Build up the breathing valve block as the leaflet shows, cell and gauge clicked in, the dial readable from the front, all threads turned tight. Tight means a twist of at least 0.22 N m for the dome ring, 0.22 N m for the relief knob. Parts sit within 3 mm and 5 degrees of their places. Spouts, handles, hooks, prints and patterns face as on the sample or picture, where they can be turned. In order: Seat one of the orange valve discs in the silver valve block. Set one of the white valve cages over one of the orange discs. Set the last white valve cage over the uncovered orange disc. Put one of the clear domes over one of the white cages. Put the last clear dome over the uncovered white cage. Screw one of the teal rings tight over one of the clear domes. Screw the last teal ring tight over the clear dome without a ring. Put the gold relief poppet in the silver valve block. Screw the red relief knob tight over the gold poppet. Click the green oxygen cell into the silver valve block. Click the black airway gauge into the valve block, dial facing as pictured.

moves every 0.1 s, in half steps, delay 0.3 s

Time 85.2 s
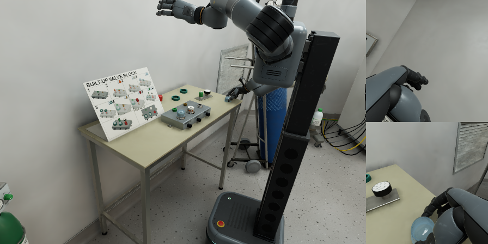C528 R589657646438578492500510600025t516515624i526569625m506544573r487540564e689574592 L490515528456521587588532536096t517513622i529394623m506393625r482393621e554517410

R487460485m500500497r500500497
R471450468498500500500e506472524
R453452447496500501500m500500497r500501497e499484529
R438462433494500501500e488506526
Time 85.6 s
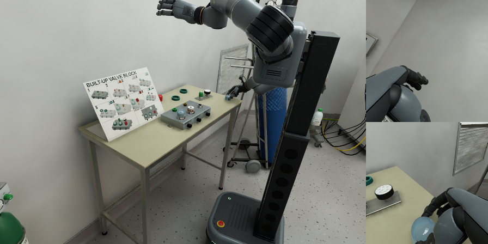C528 R589653646438578492500510600025t516515623i526569625m506544569r487540561e690572594 L490515528456521587587532536096t517513622i529394623m506393625r482393621e554517410

R431470428494500501500m500500497r500501498e477528519
R430474425494500499500e470540515
R430480425494500499500e463552509
R430482425494500501500m500501499r500501499e456560504
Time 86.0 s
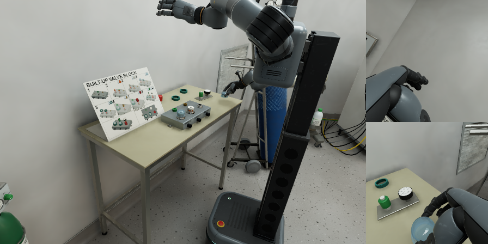C528 R578644633438577490500513599025t516515623i526569625m506544566r487541558e690569599 L490515528456521587588532536096t517513622i529394623m506393625r482393621e554517410

R430482425492500500500e449564498
R430482425492498500500e442566492
R428482425494498501500e435566486
R428484425494500501500e426566482
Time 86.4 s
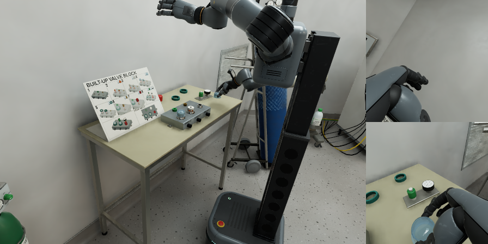C528 R562639616438577487501517598025t516515623i526569625m506545564r487542557e681580600 L490515528456521587588532536096t517513622i529394623m506393625r482393621e554517410

R430482425494500501500e421562477
R430482425492500498500e418556472
R429484427492500498500e415550469
R428486425494500501500e414542465
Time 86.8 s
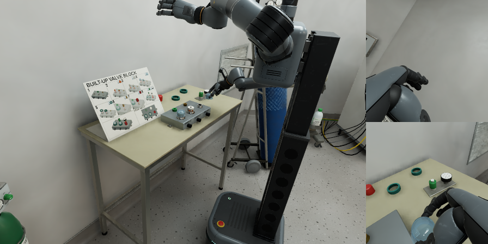C528 R545635597438576482500523597026t516515623i526569625m506545564r486542556e663598596 L490515528456521587588532536096t517513622i529394623m506393625r482393621e554517411

R430492425494500501500e416536463
R435496431494500501500e420526464
R446506442e437516470
R459514455e450508492
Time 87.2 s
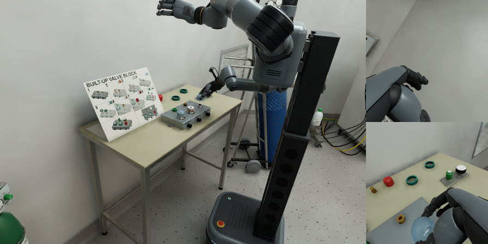C528 R529632580438576479501528596026t516515623i526569625m506545564r486542556e644608588 L490515528456521587587532536096t517513622i529394623m506393625r482393621e554517411

R476516473e466502512
R488516489e481500518
R496512499
R500504500498498500500
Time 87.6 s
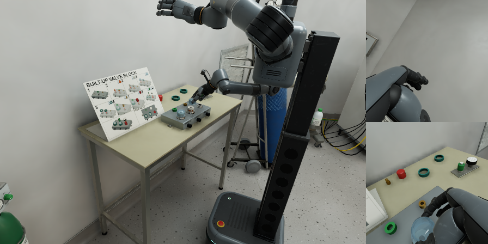C528 R520634569438575478500529596026t516515623i526569625m506545564r486542556e632610585 L489515528456521587587532536096t517513622i529394623m506393625r482393621e554517410

Rt504515498r500501500
hold
hold
R499500504498500501500
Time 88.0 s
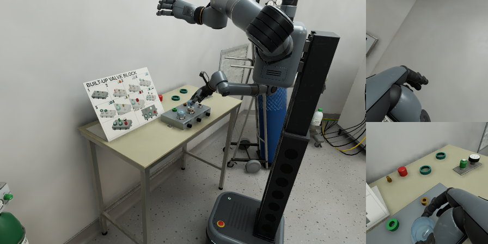C528 R519635569438575477500530596026t516515624i526569625m506545564r486542556e631610586 L490515528456521587588532536096t517513622i529394623m506393625r482393621e554517410

R499502506495500503500
R501504504
R501506502
R500508500
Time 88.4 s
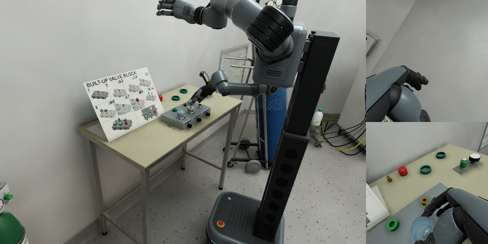C528 R519635570438575476500531595026t517515624i526569625m506545564r486543556e631610587 L490515528456521587588532536096t517513622i529394623m506393625r482393621e554517410

R500510498
R501508496
R499504494
R499500494
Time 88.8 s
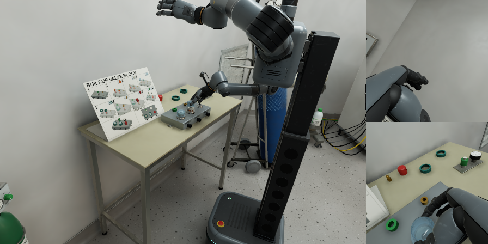C528 R519637570438574475499532595026t517515624i526569625m506545564r486543556e632610587 L490515528456521587588532536096t517513622i529394623m506393625r482393621e554517410

R501500494504500499500
R501504496513500499500
R499508496518500500500
R499510496522500501500
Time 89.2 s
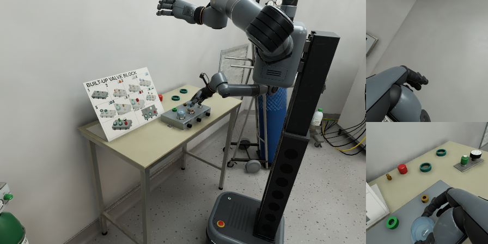C528 R519638569438574475500531595026t517515624i526569625m506545564r486543556e632610586 L490515528456521587588532536096t517513622i529394623m506393625r482393621e554517410

R501510496522500501500
R500512498515500499500
R500514500e492500506
hold
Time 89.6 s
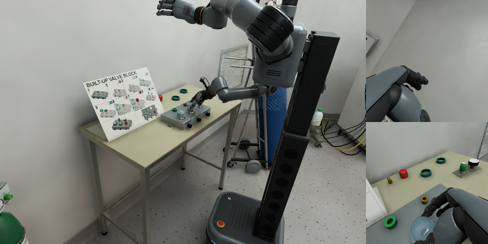C528 R519639568437577486500517599026t517515624i526569625m506545564r486543556e630610586 L490515528456521587588532536096t517513622i529394623m506393625r482393621e554517410

R500502500
Rt502515498
hold
Rt501511499i499490498
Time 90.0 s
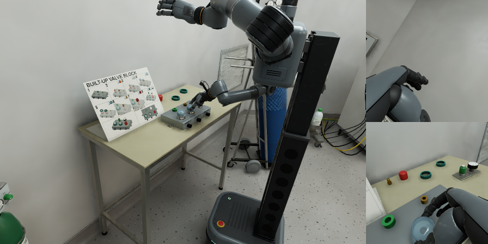C528 R519642568438578490500513599026t517515624i526569625m506545564r486543556e629610587 L490515528456521587588532536096t517513622i529394623m506393625r482393621e554517410

Rt501504500i500497500
R500502502t500499500i500501500
hold
Rt500498500i500501500
Rt500498500i500502500
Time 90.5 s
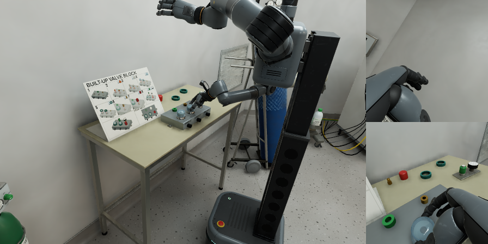C528 R519642568438578489500513599026t517515624i526570625m506545564r486543556e629610587 L490515528456521587588532536096t517513622i529394623m506393625r482393621e554517410

R502498500t501495500i501507500m500500502r500499502
R506486499t500490500i501514500m500499505r500499505
R510472502t500486500i501518500m500498507r500499505
R512458509t500488500i502516500m500499507r500499505
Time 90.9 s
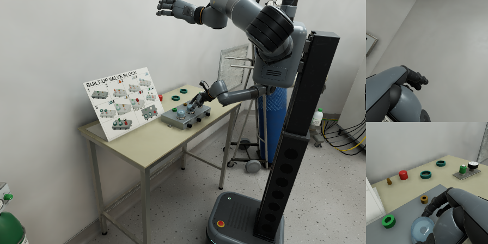C528 R519642568438578489500513599030t517512624i526572625m506545564r486543556e629610587 L490515528456521587588532536096t517513622i529394623m506393625r482393621e554517410

R511450521503496497500t500494500m500500506r500499505
R500458543508488492500t500499500r500499504
R487474561512480486500r500499503e492490551
R479490571514474483500t500501500m500500501e485486562
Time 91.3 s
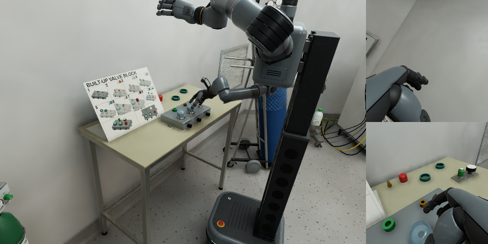C528 R521635569438578489499513599053t517498624i528592625m506543572r487541562e631610588 L490515528456521587588532536096t517513622i529394623m506393625r482393621e554517410

R474500572515472481500e483484560
R473506570515472481500r500500501e482482557
R472510565515472481500e480478555
R472514565515472481500e479476553
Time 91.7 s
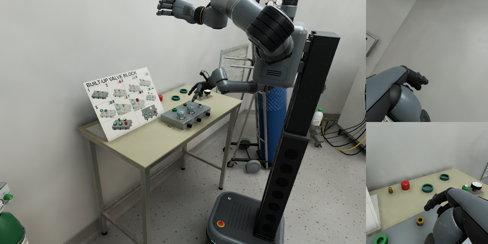C528 R518631583449585488484504599054t517498624i528594625m506544574r487540566e628607600 L490515528456521587588532536096t517513622i529394623m506393625r482393621e554517410

R472516565515472481500e479476551
R470516565515472481500e478474550
R470516565514472483500
R470516565514472483500
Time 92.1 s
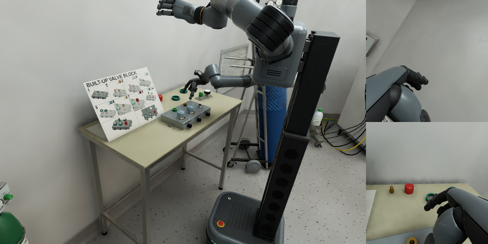C528 R513633596462592488465498594054t517499624i528594625m506544575r487540567e625604609 L490515528456521587587532536096t517513622i529394623m506393625r482393621e554516410

R470516563515472481500
R471516561515472481500
R470518563515472481500
R472520563515472481500
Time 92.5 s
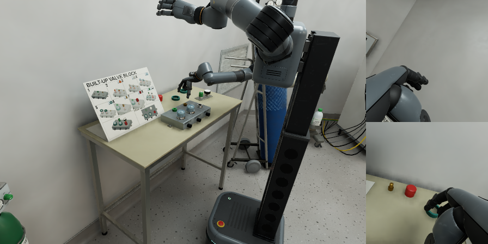C528 R506638612480598494443493582054t517499624i528594625m506544575r487540567e617596621 L490515528456521587588532536096t517513622i529394623m506393625r482393621e554517410

R471522561514472483500
R471524561514472483500e463468524
R473526559514474483500
R478530556512480486500
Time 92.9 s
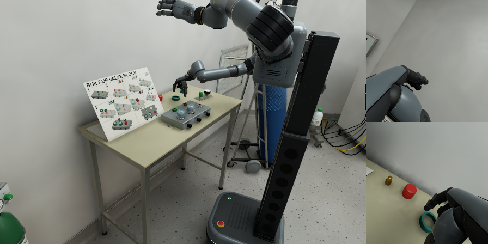C528 R500642626495600502426495567054t517499624i528594625m506544575r487540567e610590626 L490515528456521587587532536096t517513622i529394623m506393625r482393621e554517410

R482536547506488491500
R489532528
R497522514502498500500
R501512502
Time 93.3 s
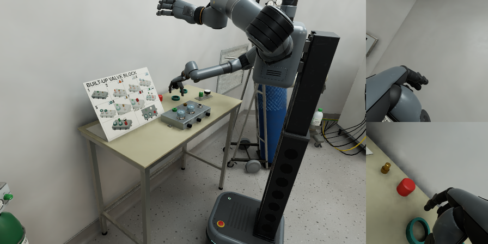C528 R494649638505599512415498552054t517499624i528594625m506544575r487540567e602585628 L490515528456521587588532536096t517513622i529394623m506393625r482393621e554517410

hold
hold
hold
R500510502t500502500i500498500
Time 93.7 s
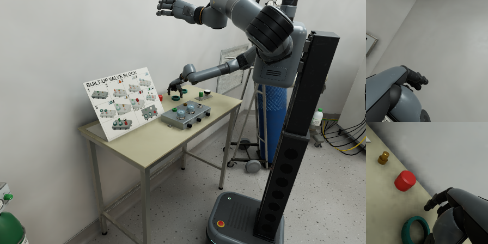C528 R493653641506599513414498551054t517499624i528594625m506544575r487540567e601586627 L490515528456521587588532536096t517513622i529394623m506393625r482393621e554517410

R501520502t500504500i500496500
R502522500
R502518500t500504500i500496500
R502510500t500503500i500496500
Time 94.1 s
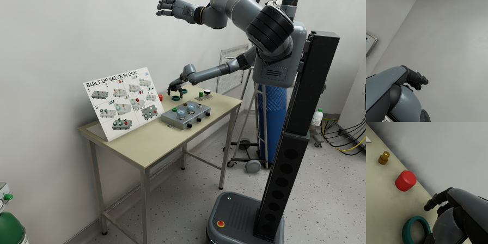C528 R493654641505599513414498551053t517499624i528593625m506544575r487540567e601586627 L490515528456521587588532536096t517513622i529394623m506393625r482393621e554517410

Rt500503500i500496500
Rt500503500i500496500
Rt500503500i500496500
Rt500503500i500496500
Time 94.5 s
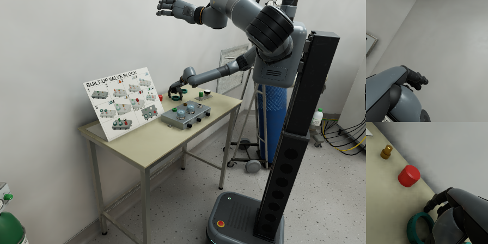C528 R494658641505599513414498551045t517504624i527587625m506544575r487540567e601587626 L490515528456521587588532536096t517513622i529394623m506393625r482393621e554517410

Rt500503500i500495500
Ri500495500
Rt500502500i500495500
Rt500502500i500495500
Rt500498500i500499500
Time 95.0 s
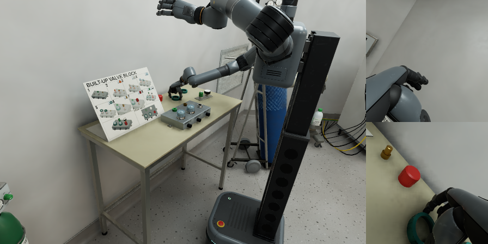C528 R494658641505599513414498551039t517507624i527582625m506544575r487540567e601587626 L490515528456521587588532536096t517513622i529394623m506393625r482393621e554517410

Rt500503500i500495500r500500499
Rt500509500i499491499m500500497r500500497
Rt501513499i499487498
Rm500500497r500500497
Rt502514499i499486498m500500497r500500497
Rm500500497r500500497
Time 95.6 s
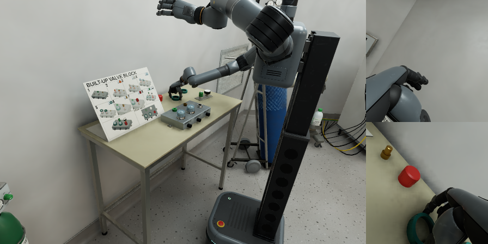C528 R494658641505599513414498551036t516509624i526579625m506544573r487540565e601587626 L490515528456521587588532536096t517513622i529394623m506393625r482393621e554517410

Rm500500497r500500497
Rm500500497r500500497
hold
R500498500m500500497r500501497
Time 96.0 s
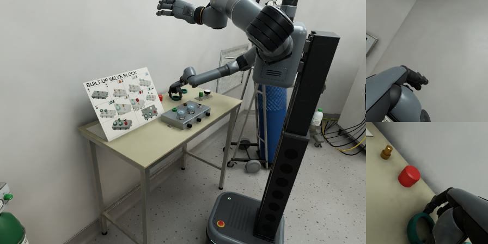C528 R494658641505599513414498551035t516509624i526578625m506544569r487540561e601587626 L490515528456521587588532536096t517513622i529394623m506393625r482393621e554517410

R500488500
R499472496
R501456478m500501498r500501499
R505446456500496500500e513490515
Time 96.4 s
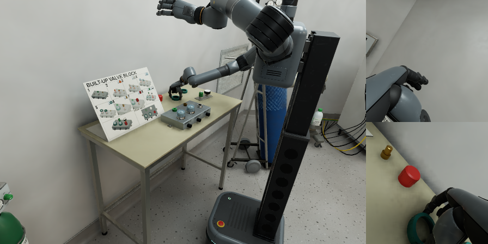C528 R494657641505599513414498551035t516509624i526578625m506544566r487541558e601587626 L490515528456521587588532536096t517513622i529394623m506393625r482393621e554517410

R507448430500490500500e514492512
R508456409500484500500e510500502
R508466399500482500500e505506497
R507472395500482500500e499508494
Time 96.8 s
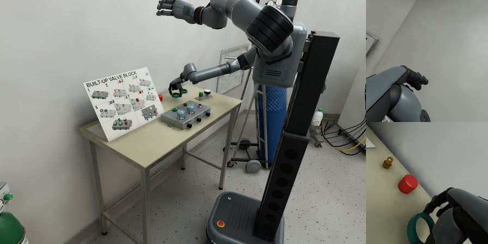C528 R494647635505599513413498549036t516509624i526578625m506545564r487542557e603585629 L490515528456521587588532536096t517513622i529394623m506393625r482393621e554517410

R507474395500482498500
R509476395500482498500
R509476395500482500500
R509478393500482500500
